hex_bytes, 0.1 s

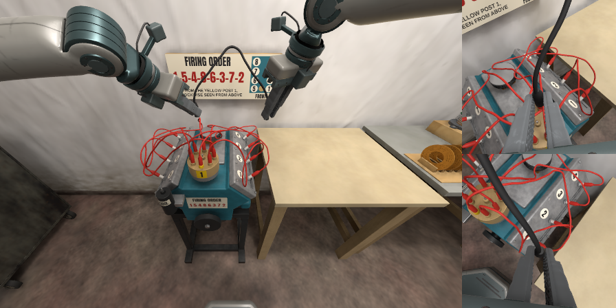R 116 215 446, -18 93 33, 87 0 50, 14. L -112 211 452, 36 70 61, 87 0 -50, 14. Base. Head 0 40. Camera 572, 0 65 76, 100 0 0

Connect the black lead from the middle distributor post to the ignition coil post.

800800800800800800FFF800800800800800800FFF79A8BB801800800
